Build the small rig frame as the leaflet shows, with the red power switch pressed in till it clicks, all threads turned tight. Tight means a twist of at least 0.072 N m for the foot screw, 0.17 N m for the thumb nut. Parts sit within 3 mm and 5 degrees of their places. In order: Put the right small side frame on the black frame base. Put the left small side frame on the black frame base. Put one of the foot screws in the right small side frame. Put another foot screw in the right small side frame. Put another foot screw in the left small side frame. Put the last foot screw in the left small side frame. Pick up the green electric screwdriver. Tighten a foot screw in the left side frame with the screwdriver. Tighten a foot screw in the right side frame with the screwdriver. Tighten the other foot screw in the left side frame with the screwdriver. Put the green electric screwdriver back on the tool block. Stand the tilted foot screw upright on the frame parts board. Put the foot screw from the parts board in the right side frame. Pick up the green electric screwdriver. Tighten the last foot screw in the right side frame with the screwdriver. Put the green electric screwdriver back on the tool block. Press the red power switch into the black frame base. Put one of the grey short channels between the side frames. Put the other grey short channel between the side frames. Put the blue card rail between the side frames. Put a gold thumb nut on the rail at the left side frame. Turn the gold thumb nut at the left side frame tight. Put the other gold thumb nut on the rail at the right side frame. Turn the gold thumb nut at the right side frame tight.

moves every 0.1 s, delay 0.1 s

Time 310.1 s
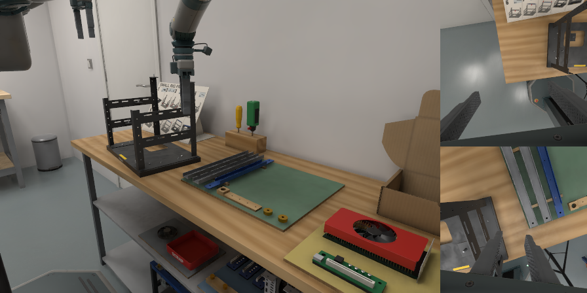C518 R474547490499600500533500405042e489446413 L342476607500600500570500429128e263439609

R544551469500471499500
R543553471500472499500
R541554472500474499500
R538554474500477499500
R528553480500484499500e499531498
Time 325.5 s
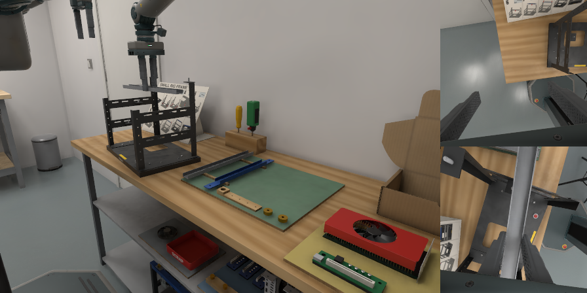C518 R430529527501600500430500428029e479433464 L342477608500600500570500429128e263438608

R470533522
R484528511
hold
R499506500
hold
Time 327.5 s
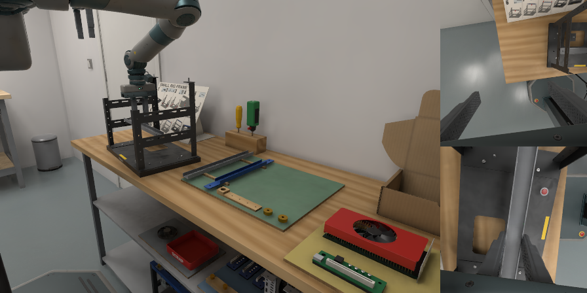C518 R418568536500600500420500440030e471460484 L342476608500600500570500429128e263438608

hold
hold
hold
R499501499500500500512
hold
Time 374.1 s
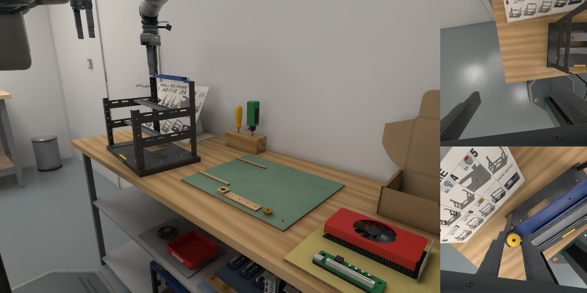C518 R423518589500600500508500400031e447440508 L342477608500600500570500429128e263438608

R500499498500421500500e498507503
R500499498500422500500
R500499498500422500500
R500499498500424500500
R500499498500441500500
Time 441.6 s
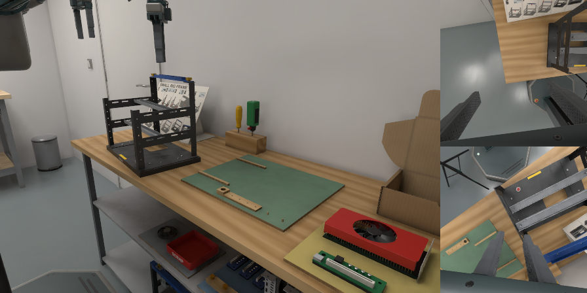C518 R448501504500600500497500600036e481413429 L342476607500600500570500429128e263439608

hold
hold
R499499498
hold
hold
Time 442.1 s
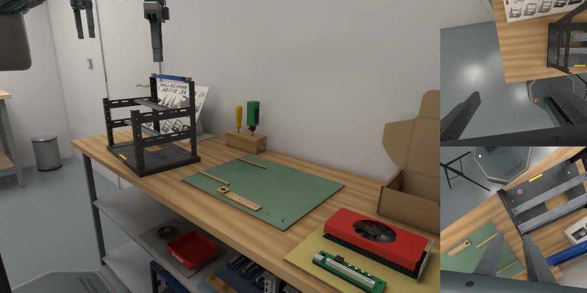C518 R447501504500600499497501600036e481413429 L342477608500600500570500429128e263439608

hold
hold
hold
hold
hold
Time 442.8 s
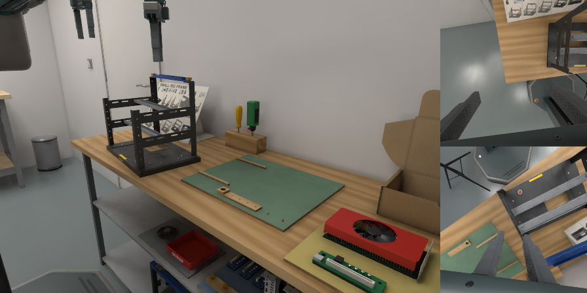C518 R447501504500600499497501600036e481413429 L342477608500600500570500429128e263439608

done
